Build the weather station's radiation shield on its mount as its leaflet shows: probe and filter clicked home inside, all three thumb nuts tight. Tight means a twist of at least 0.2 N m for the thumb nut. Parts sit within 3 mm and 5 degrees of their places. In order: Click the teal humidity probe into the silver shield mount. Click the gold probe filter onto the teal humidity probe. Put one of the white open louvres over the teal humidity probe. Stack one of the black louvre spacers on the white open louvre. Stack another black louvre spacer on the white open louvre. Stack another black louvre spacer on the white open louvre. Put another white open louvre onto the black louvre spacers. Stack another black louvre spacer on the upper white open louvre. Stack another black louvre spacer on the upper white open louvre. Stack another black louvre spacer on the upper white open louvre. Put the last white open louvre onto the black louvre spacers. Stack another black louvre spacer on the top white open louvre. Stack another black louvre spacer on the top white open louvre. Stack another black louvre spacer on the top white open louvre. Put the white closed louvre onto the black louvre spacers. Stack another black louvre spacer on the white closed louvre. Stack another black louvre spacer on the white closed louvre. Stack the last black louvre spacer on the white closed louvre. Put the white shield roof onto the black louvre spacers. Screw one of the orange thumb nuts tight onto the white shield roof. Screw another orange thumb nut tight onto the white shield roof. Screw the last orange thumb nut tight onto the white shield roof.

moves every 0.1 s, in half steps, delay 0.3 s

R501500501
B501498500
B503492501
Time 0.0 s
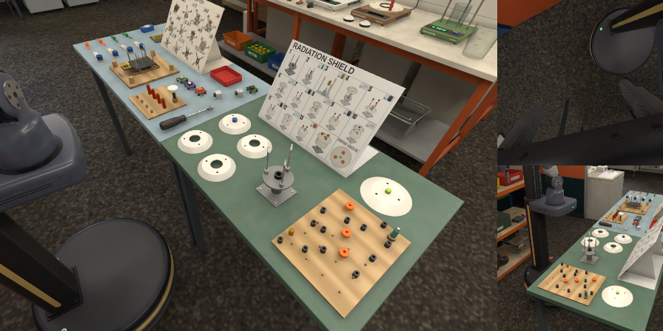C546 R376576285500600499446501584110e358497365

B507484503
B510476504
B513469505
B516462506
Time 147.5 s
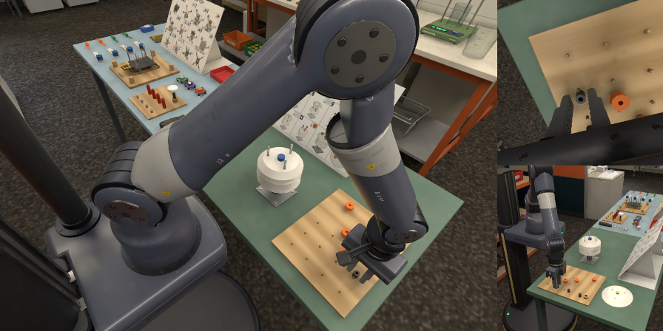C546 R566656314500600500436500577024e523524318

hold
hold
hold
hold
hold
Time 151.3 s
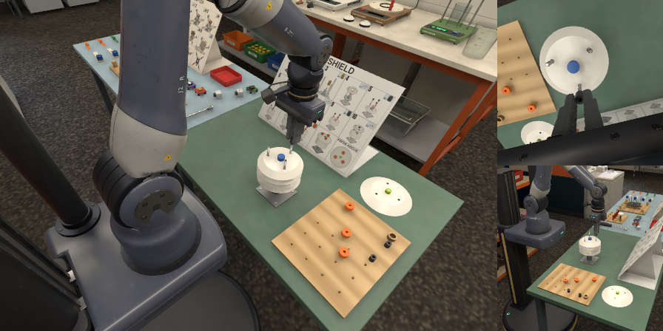C546 R531615385499600500436500577012e482501344

R499526499
R499514499
hold
hold
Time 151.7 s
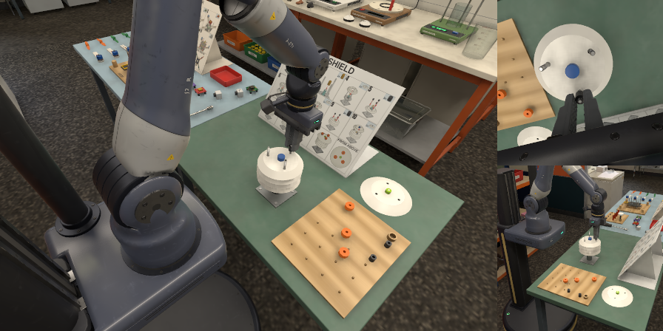C546 R531622385499600500436500577012e486503347

R499498499500500500510
R500498500500500500508
hold
hold
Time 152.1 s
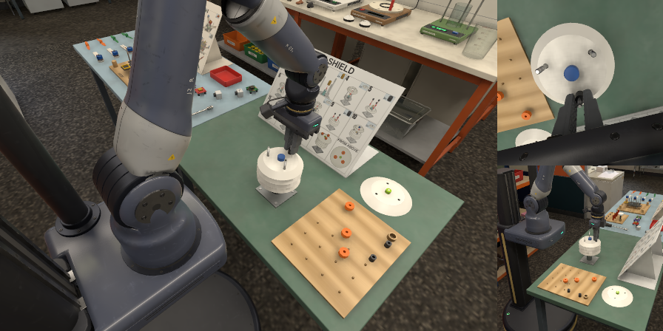C546 R531624385500600500436500577012e487504348

R500500497
hold
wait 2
R499480499
R502460496500500500503
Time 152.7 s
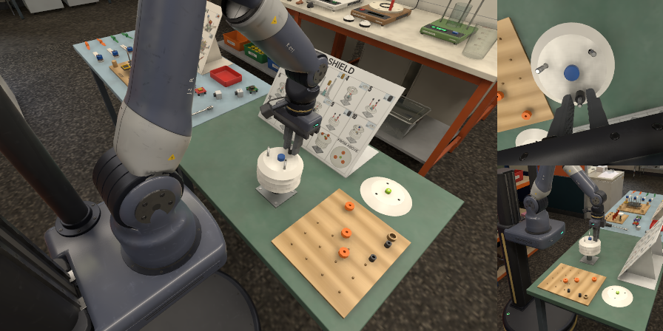C546 R531624385500600500436500577020e487504348

R511446476500502500500
R524444453500506500500
R536464428500508500500
R544490412500508500500
R553510407500508500500
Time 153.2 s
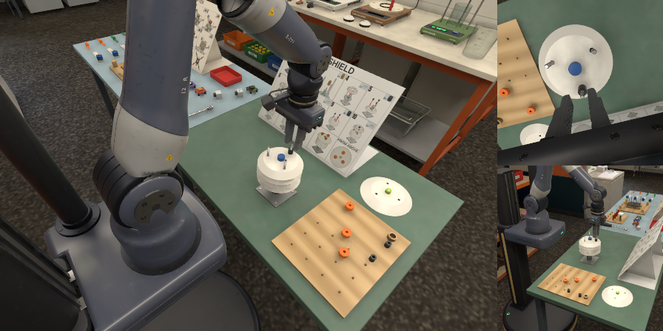C546 R531618384500600500436500577023e483502344

R557522411499508499500
R559536420499510499500
R563546424500512500500
R566554430500510500500
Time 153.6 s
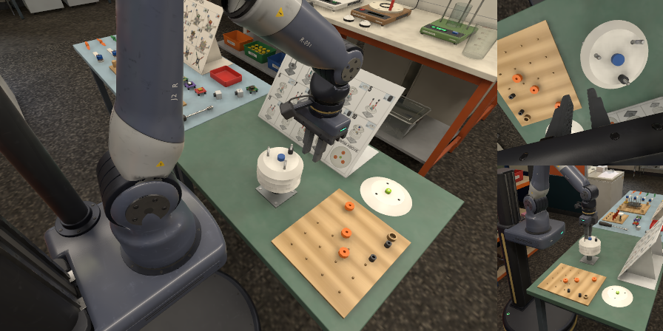C546 R541613365500600501441499581023e484500336

R566558433499510499500
R563556436499510499500
R564556434499508499500
R564556434499508499500
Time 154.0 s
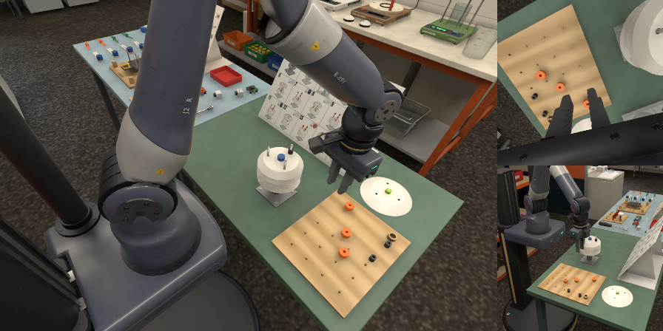C546 R555622349499600501448499585023e497505333

R563558436499510499500
R556558445499508499500
R545556455499506499500
R526544473
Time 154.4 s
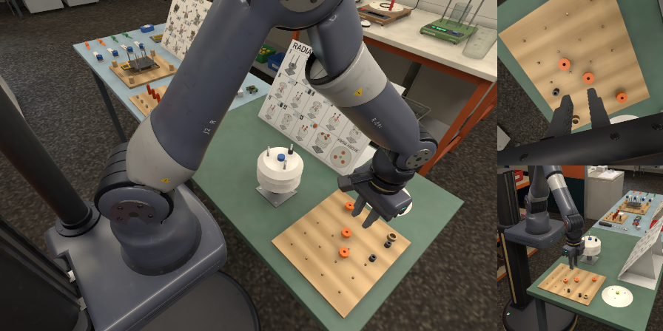C546 R569634334499600500454500589023e512514328

R510532488500502500500
R501516499
hold
hold
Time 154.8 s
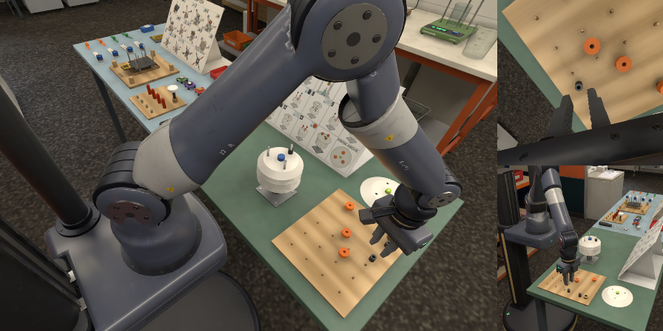C546 R579646324500600500458500591023e523524324

hold
hold
hold
R496498501
hold
